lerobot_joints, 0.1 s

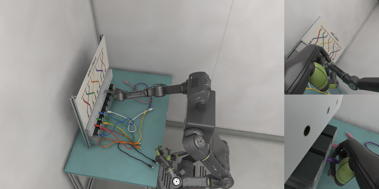R joints 53 15 -42 50 -6 -85 119, 671 -320 39, 41 -6 -91, 0 -100 6, 0, tips 15 37 104, 18 60 108, 6 46 62, -10 43 56, -22 42 51. L joints -48 14 28 134 143 -62 -31, 209 181 249, 8 -99 9, -87 -11 -49, 17, tips 17 -25 106, 17 -69 108, 6 -44 75, -10 -40 66, -21 -39 59. Torso joints 455. Base. Camera 175 1013 1746, 12 -63 -77, -98 -17 -2
{"right_j1.pos": 53.1, "right_j2.pos": 15.0, "right_j3.pos": -42.1, "right_j4.pos": 49.8, "right_j5.pos": -5.6, "right_j6.pos": -84.6, "right_j7.pos": 119.0, "right_grip.pos": 1, "right_thumb_x.pos": 14.7, "right_thumb_y.pos": 37.2, "right_thumb_z.pos": 104.3, "right_index_x.pos": 18.0, "right_index_y.pos": 59.9, "right_index_z.pos": 108.3, "right_middle_x.pos": 6.5, "right_middle_y.pos": 45.6, "right_middle_z.pos": 62.0, "right_ring_x.pos": -10.1, "right_ring_y.pos": 43.0, "right_ring_z.pos": 55.6, "right_little_x.pos": -22.1, "right_little_y.pos": 41.8, "right_little_z.pos": 50.6, "left_j1.pos": -48.3, "left_j2.pos": 13.6, "left_j3.pos": 28.4, "left_j4.pos": 134.2, "left_j5.pos": 142.7, "left_j6.pos": -62.2, "left_j7.pos": -30.6, "left_grip.pos": 18, "left_thumb_x.pos": 16.7, "left_thumb_y.pos": -24.5, "left_thumb_z.pos": 106.0, "left_index_x.pos": 17.0, "left_index_y.pos": -69.0, "left_index_z.pos": 107.8, "left_middle_x.pos": 6.4, "left_middle_y.pos": -43.8, "left_middle_z.pos": 74.5, "left_ring_x.pos": -9.8, "left_ring_y.pos": -40.1, "left_ring_z.pos": 65.8, "left_little_x.pos": -21.4, "left_little_y.pos": -39.1, "left_little_z.pos": 59.3, "t1.pos": 455.2, "forward.pos": 0.0, "left.pos": 0.0, "turn_left.pos": 0.0}

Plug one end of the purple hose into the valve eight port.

{"right_j1.pos": 51.5, "right_j2.pos": 16.2, "right_j3.pos": -42.3, "right_j4.pos": 53.1, "right_j5.pos": -6.4, "right_j6.pos": -84.7, "right_j7.pos": 120.0, "right_grip.pos": 0, "right_thumb_x.pos": 20.9, "right_thumb_y.pos": 59.6, "right_thumb_z.pos": 88.5, "right_index_x.pos": 24.3, "right_index_y.pos": 33.1, "right_index_z.pos": 89.0, "right_middle_x.pos": 6.5, "right_middle_y.pos": 45.5, "right_middle_z.pos": 61.2, "right_ring_x.pos": -10.2, "right_ring_y.pos": 42.9, "right_ring_z.pos": 55.5, "right_little_x.pos": -22.3, "right_little_y.pos": 41.7, "right_little_z.pos": 50.7, "left_j1.pos": -48.3, "left_j2.pos": 13.6, "left_j3.pos": 28.4, "left_j4.pos": 134.2, "left_j5.pos": 142.7, "left_j6.pos": -62.2, "left_j7.pos": -30.6, "left_grip.pos": 18, "left_thumb_x.pos": 16.6, "left_thumb_y.pos": -24.4, "left_thumb_z.pos": 106.1, "left_index_x.pos": 16.6, "left_index_y.pos": -69.0, "left_index_z.pos": 107.8, "left_middle_x.pos": 6.4, "left_middle_y.pos": -43.9, "left_middle_z.pos": 74.8, "left_ring_x.pos": -9.8, "left_ring_y.pos": -40.1, "left_ring_z.pos": 65.9, "left_little_x.pos": -20.9, "left_little_y.pos": -39.0, "left_little_z.pos": 58.7, "t1.pos": 455.2, "forward.pos": 0.2, "left.pos": 0.1, "turn_left.pos": 0.0}
